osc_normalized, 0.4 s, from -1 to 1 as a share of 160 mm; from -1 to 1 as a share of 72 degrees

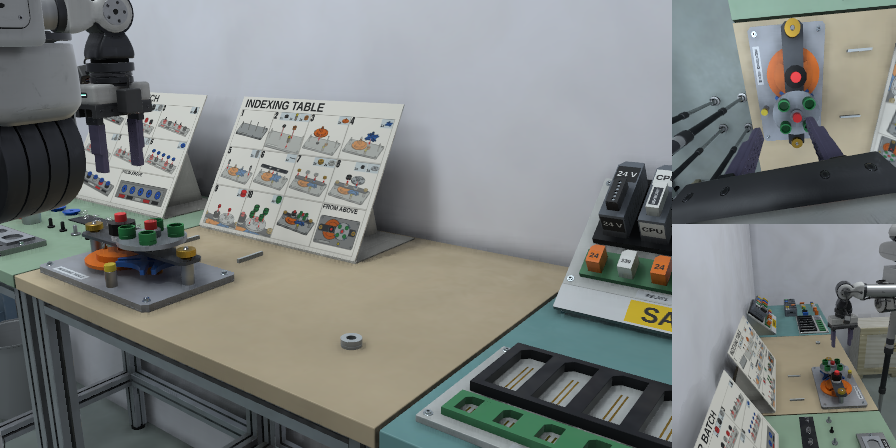R 558 322 199, 0 0 -100, 99 15 0, 60. Base. Camera -24 -594 368, 75 61 -26, 63 -78 -2

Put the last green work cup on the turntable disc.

done
